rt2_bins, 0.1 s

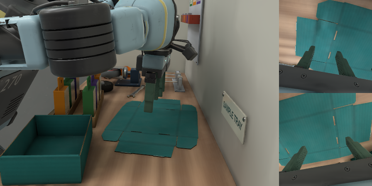R 493 -78 915, -6 0 -100, -12 -99 0, 98. L 517 97 897, 0 0 -100, -12 -99 0, 53. Base. Camera 499 -756 1124, -5 96 -27, 100 6 2

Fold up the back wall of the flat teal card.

0 128 134 114 128 128 128 27 128 128 119 128 128 128 208 128 128 128
